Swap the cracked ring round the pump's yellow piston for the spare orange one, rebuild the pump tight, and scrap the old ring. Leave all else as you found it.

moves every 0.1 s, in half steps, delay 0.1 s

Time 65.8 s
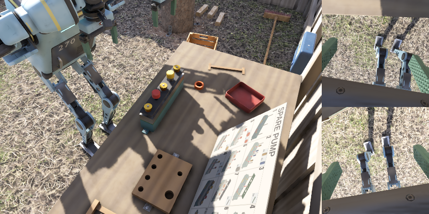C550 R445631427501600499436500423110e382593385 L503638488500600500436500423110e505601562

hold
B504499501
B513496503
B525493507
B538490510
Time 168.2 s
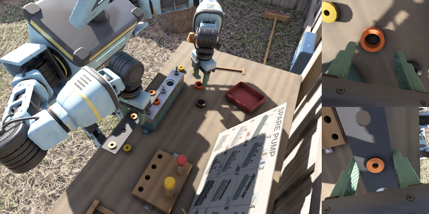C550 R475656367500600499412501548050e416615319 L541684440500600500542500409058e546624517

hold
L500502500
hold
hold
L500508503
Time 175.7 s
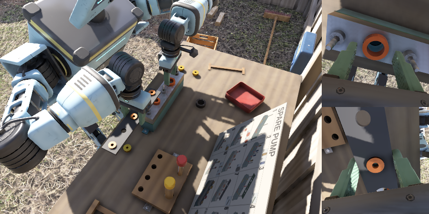C550 R475656367500600499412501548050e416615319 L508666426500600500460500408055e544612494

R515494529 L516454521500472500500e495476529
R529494554500500500500 L535486539500470500500e502496552
R542494574 L550512555500466500500e507514575
R548496589 L561530567500464500500e506526586
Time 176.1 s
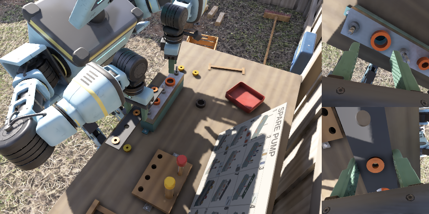C550 R478656372500600499412501548050e422614321 L511655430500600500481500402048e543607500

R549494591 L563536570500464500500e502534592
R548494592 L565538571500466500500e495536589
R548494589 L563536570500466500500e489532591
R548494589 L563536570500464500500
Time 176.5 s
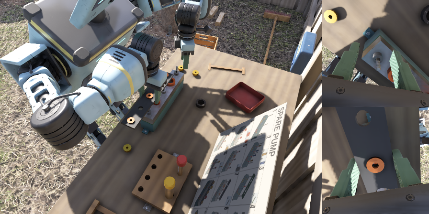C550 R489656391500600499412501548050e441610332 L525663445500600500507500400048e543614520

R547496585 L561540567500464500500
R538504569e551492557 L550552555500464500500
R526512551e534496542 L535562539500466500500
R513514527 L516566518502470499500
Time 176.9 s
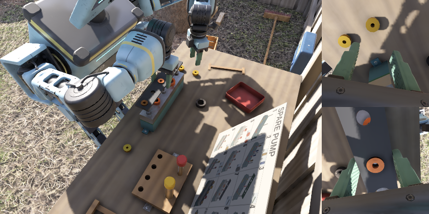C550 R498657409500600499412501548050e455608346 L537672459500600499533499406048e540621536

R504514509 L505560504502476499500
R502506499 L500544500499484498500
L500528500499482498500
L500512500500450500500e502502499
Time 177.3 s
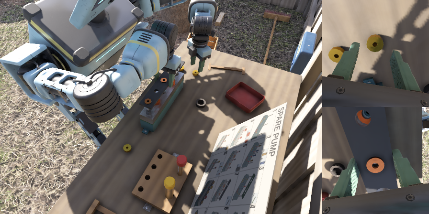C550 R500660413500600499412501548050e458609349 L540685461500600500550500413048e539627539

L499504498500412500500e502496496
L499500498500390500500
L498500501500386500500
R498496501 L498498501500386500500e501496502
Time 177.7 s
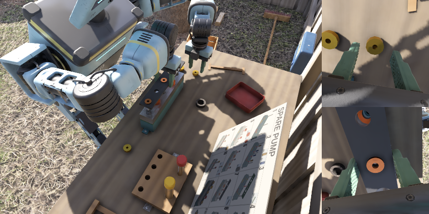C550 R500660413500600499412501548050e458609349 L540686461500600500588500453048e539627538

L498498501500386500500
L500500500498386501500e500494500
L500502500498394501500
L500498500500434500500
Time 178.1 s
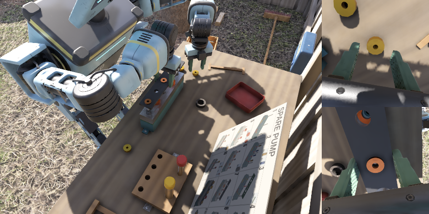C550 R500660413500600499412501548050e458609349 L540686462500600500594500534048e539626538

L500500500500476500500
hold
L500500500500500500500
hold
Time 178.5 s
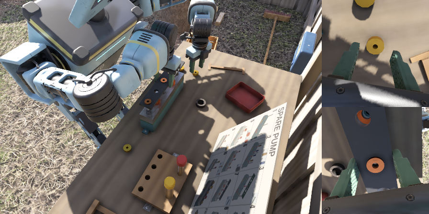C550 R500661413500600499412501548050e458609349 L540686461500600499580500560048e539626539

R499502498 L498508501
R497510500 L499518498
R498516501 L499528498
R500514500 L500530500
R500514500 L500524503
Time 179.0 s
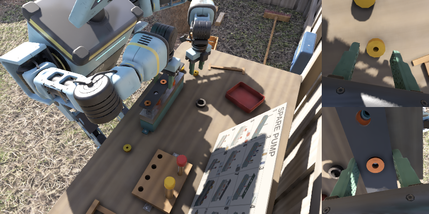C550 R500663413500600499412501548050e458610348 L540690461500600500580500560048e539628538

R500514500 L500516500
R498518501 L500508500
R498520501 L500502500502500499460
R500518500 L498500501502500499460
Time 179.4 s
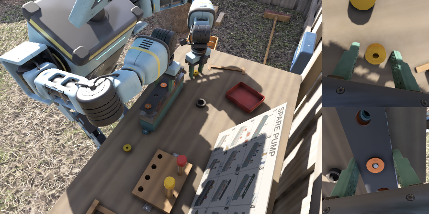C550 R500668413500600499412501548050e459612348 L540694461500600500580500560048e540629538

R500512500 L498500501500500500460
R500504500 L500500500
hold
hold
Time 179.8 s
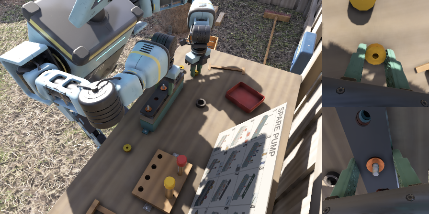C550 R500671413501600499412501548050e459614348 L540694461500600500580500560029e540629538

hold
hold
R498502501500500500515
hold
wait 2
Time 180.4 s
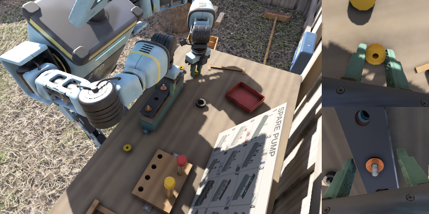C550 R500671413501600499412501548065e459614348 L540694461500600500580500560029e540629538

L500490500500498500500
L500476500500496500500
R500492500500498500500e500502500 L500450500500492500500e497476502
R500476500500494500500e497488502 L500420500500486500500e496462501
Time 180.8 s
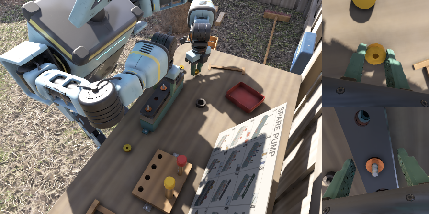C550 R500671413500600499412501548065e459614348 L540690461500600500579500562029e540629538

R498452494500486500483 L497400500500482500500
R494430489500478500500 L496394498500480500500
R481434472500474500500 L485408484503480500500
R463458445500472500500 L468432459503480500500
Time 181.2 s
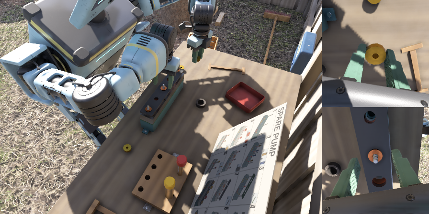C550 R499660411501600499407501537048e458610347 L539669461500600499569500572029e538621538

R450482422500470500500 L449456436500480500500e516458435
R444494410500470500500 L438472422500480500500e516458419
R439498408500470500500 L432482418500480500500e513458405
R438500409501470502500 L431484417500480500500
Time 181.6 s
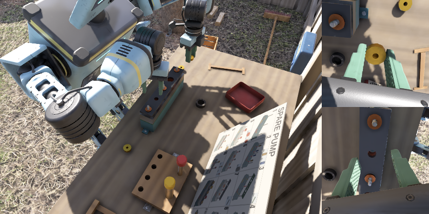C550 R488656395501600499401501516048e445611335 L528661447500600501558499581029e541612525

R439498408500470503500 L431484417500480500500
R439498408498470501500e403520449 L431484417500480500500
R441500409500470500500e399520457 L431484417498480501500
R439502411500470500500e396526463 L432484418498480501500
